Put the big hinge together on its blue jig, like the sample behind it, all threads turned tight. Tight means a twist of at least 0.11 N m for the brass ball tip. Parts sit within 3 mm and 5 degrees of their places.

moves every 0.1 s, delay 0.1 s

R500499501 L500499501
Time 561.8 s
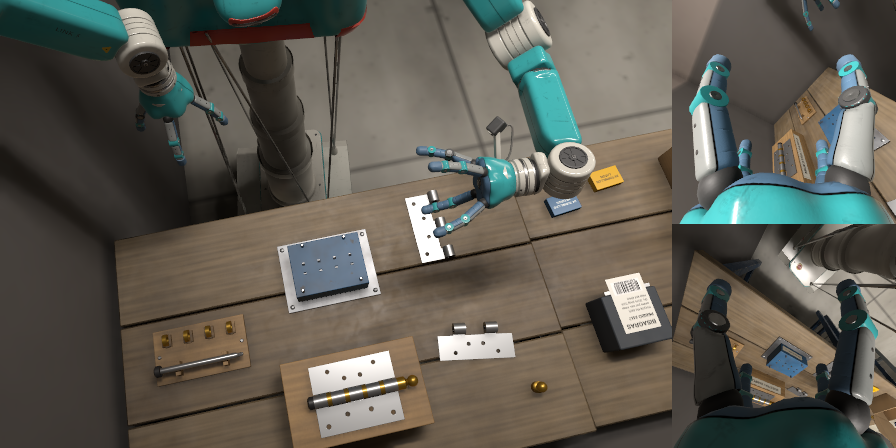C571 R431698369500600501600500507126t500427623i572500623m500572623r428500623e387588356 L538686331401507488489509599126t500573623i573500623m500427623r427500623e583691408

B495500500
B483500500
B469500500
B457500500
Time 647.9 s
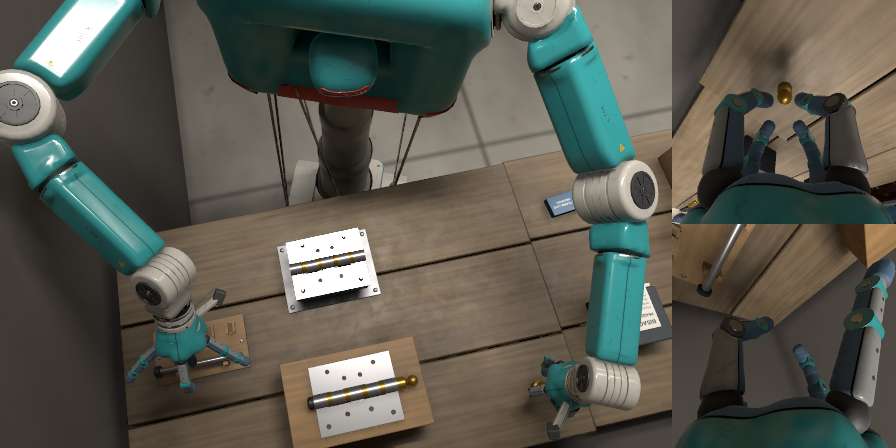C571 R439721264501582443517444419035t500476623i592500612m500524623r404500609e395648345 L601753258500600500402500480035t500525623i524500623m500476623r475500623e608684328

hold
hold
L500507501
L500515501
L499517501
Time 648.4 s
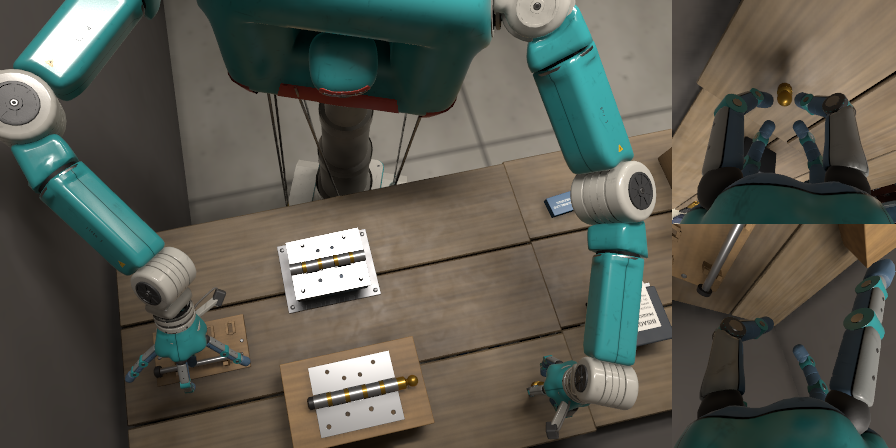C571 R439721264501582443517444419035t500476623i592500612m500524623r404500609e395648345 L601755258500600500402500480035t500525623i524500623m500476623r475500623e608684328

L500515501
L500513501
L500510501
L499505501
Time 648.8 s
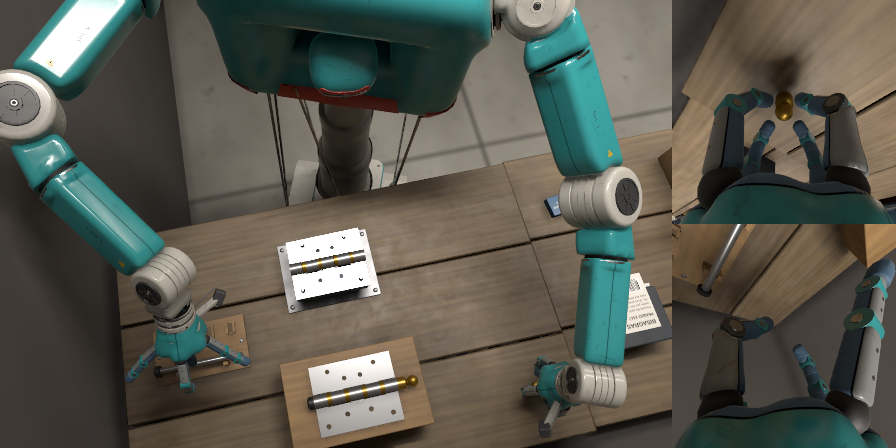C571 R439721264501582443517444419035t500476623i592500612m500524623r404500609e395648345 L601762258500600500402500480035t500525623i524500623m500476623r475500623e604686327

hold
hold
L500498501500500501500
hold
hold
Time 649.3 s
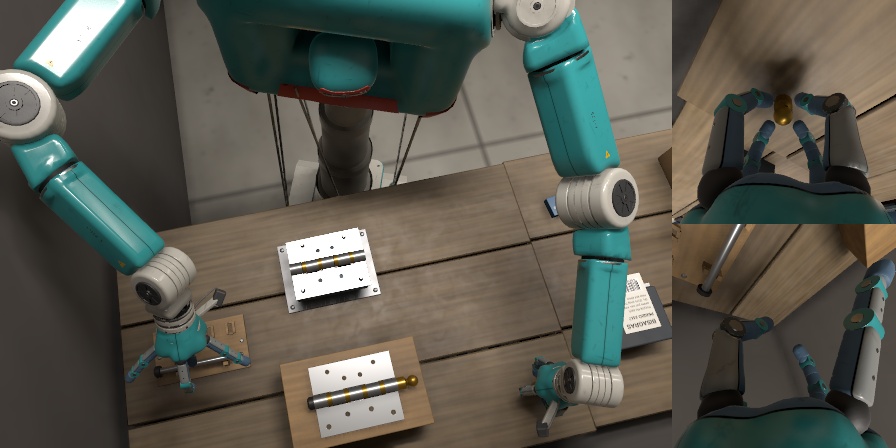C571 R439721264501582443517444419035t500476623i592500612m500524623r404500609e395648345 L601763258500600500402500480035t500525623i524500623m500476623r475500623e603687326

Rt500499500i504500496m500501500
Rt500493502i501500499m500507502r503500502
Rt500477504i494500504m500523504r510500507
Rt500462502i486500508m500537502r517500511
Rt500463499i484500509m500540498r519500512
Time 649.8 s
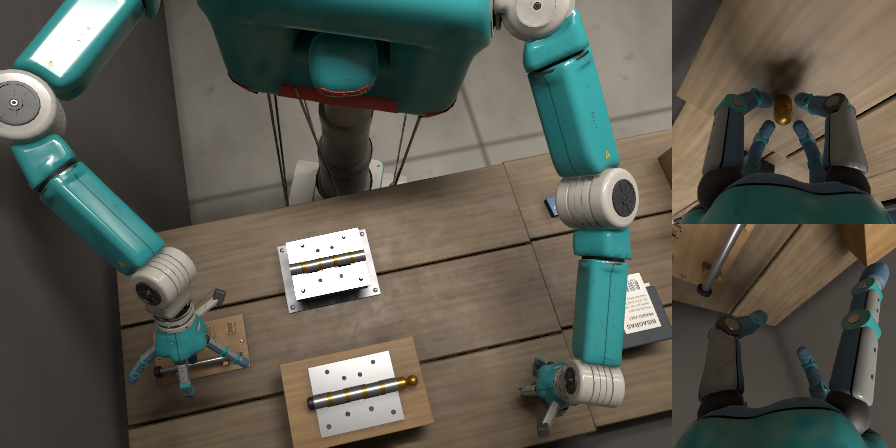C571 R439721264501582443517444419063t500461627i587500616m500538627r410500613e395648345 L601763258499600500402500480035t500525623i524500623m500476623r475500623e603687326

Rt500476496i489500505m500529496
Rt500486496i495500501m500515496
Ri500500499r504500502
Ri503500498
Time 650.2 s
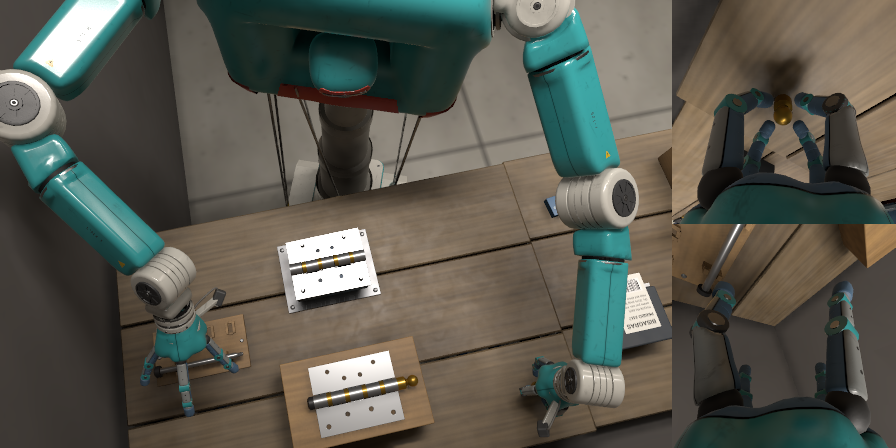C571 R439721264501582443517444419126t500428624i569500626m500571624r426500623e395648345 L601763258499600500402500480035t500525623i524500623m500476623r475500623e603687326

R499500502t500505500i500500497m500497499r505500500 Lt500496500i497500501m500504500r505500500
R494507503501496503500t500513500i492500497m500488500r513500500 Lt500488500i489500501m500512500r512500500
R486516506502490508500t500513500m500488500 Lt500488500i488500500m500512500r512500500
R478526508502484513500t500510500m500488500r511500500 Lt500496499i494500498m500506498r506500498
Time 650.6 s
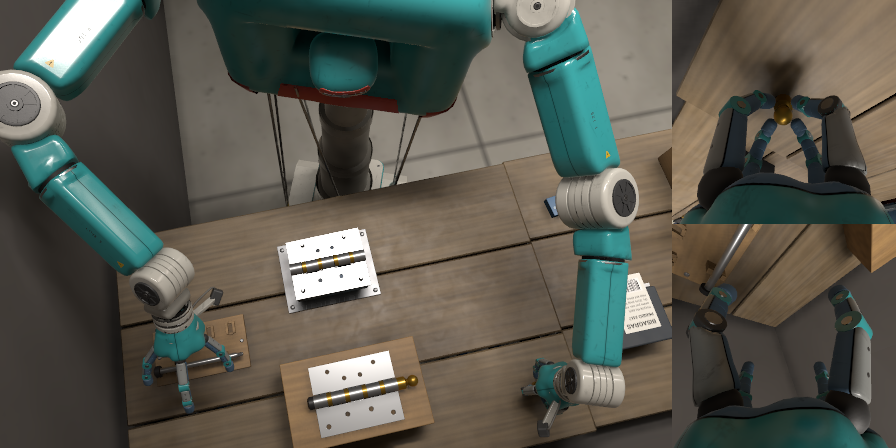C571 R437724264501583444523445420115t500436623i563500625m500564623r436500624e394649345 L601763258499600500402500480022t500517623i520500624m500482624r482500624e603687326

R472533510503480516500t500507500i492500499m500489500r511500500 Lt500489494i483500491m500517491r518500491
R469538512504477518500t500505500i490500500m500488500r511500500 Lt500482488i474500483m500526482r525500483
R468539512505476518500t500505500i489500500m500488500r511500500 Lt500477485i469500477m500531477r530500477
R470537511504478518500t500505500i489500500m500489500r511500500e502511500 Lt500483490i477500485m500523485r523500485
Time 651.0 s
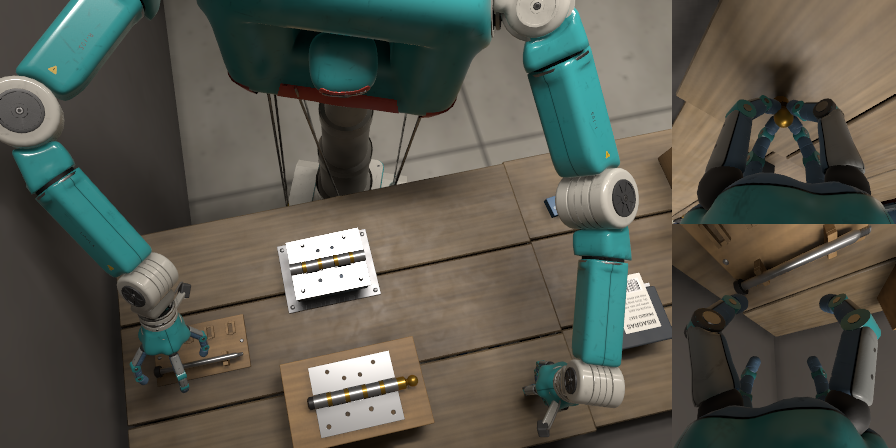C571 R424740269497585448559459430092t500445623i553500624m500551623r448500623e392653347 L601763258500600500402500480011t500513622i513500622m500488621r488500621e603687326

R473532510503480516500t500507500i489500500m500488500r511500500e504510498 Li478500487m500521487r521500487
R480524508503485512500t500508500i489500500m500488500r512500500 Lt500485491i478500486
R486515506502491508500t500509500i488500500m500488500r512500500 L501496501
R494506503501495504500t500508500i488500500m500488500r512500500 L500486501
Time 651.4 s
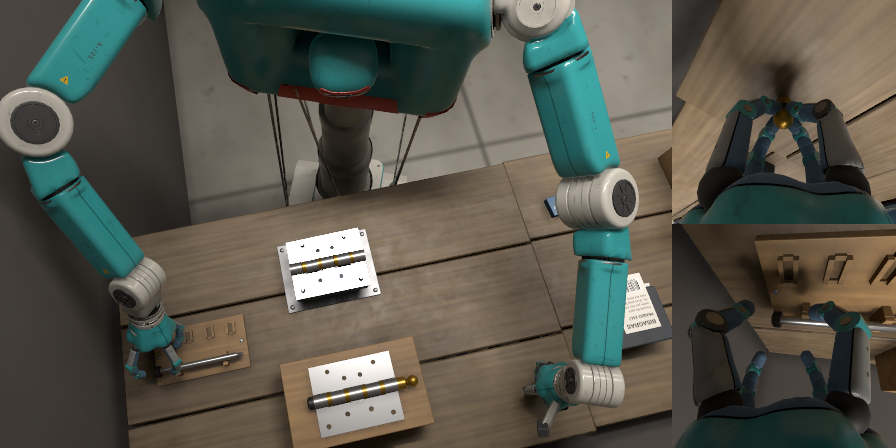C571 R413753272493587451582477447071t500453623i541500624m500537623r461500624e393657347 L601763258499600500402500480010t500512621i513500621m500488621r489500621e603687326

Rt500511500i487500500m500489500r512500500 L497476504500498502500
R501498501t500512500i492500500m500494500r506500500 L484479517501492511500
Rt500512500i494500500m500496500r505500500 L471488530502485520500t500483489i475500483m500525483r524500483
Rt500504499i495500498m500495498r506500498 L464494537503481524500t500481487i472500480m500528480r527500480
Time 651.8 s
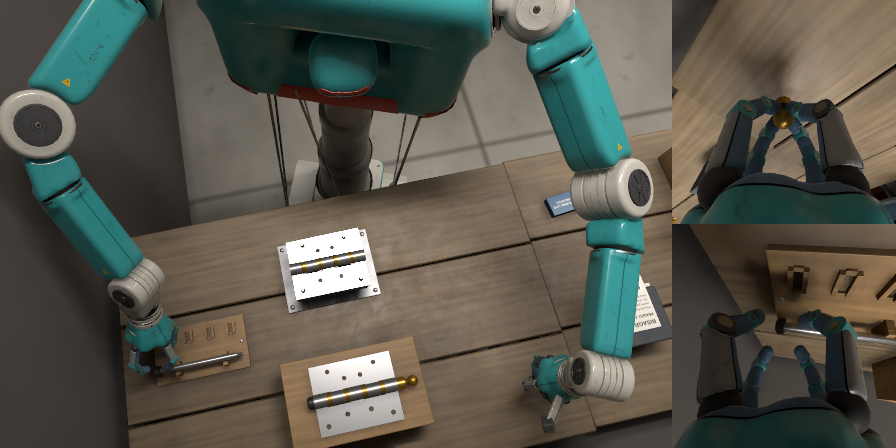C571 R412754273492587451584479450047t500467624i528500624m500526623r473500624e393658347 L595756263488599501405489472010t500512621i513500621m500488621r489500621e609687330

R500498501t500510496i481500493m500483493r518500493 L461496539504480526500t500478485i470500477m500530477r530500477
Rt500504499i498500499m500499499r502500499 L460497540504480526500
Rt500510497i489500496m500489496r511500496 L460497540504480526500t500479485e512527547
Rt500499502i507500503m500508503r492500503 L459497540505481527500m500530476e506527548
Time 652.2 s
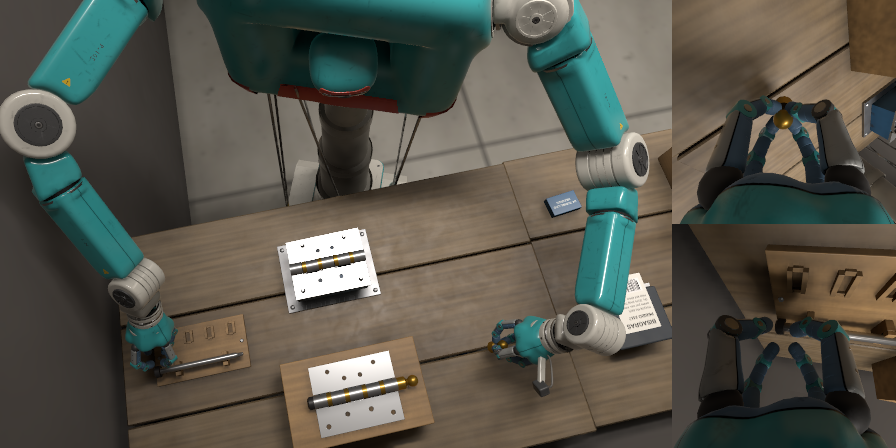C571 R412754273492587451584479450029t500475621i518500621m500518620r482500620e393658347 L578754280453588497427459445009t500511621i513500621m500488621r489500621e619699348

Rt500502500i498500500m500498500r502500500 L459497540506482527500
Rt500497502i508500503m500509503r491500503 L459498540509484527500
Rt500499501m500506502r494500502 L458498540511487528500
L458498539513490528500
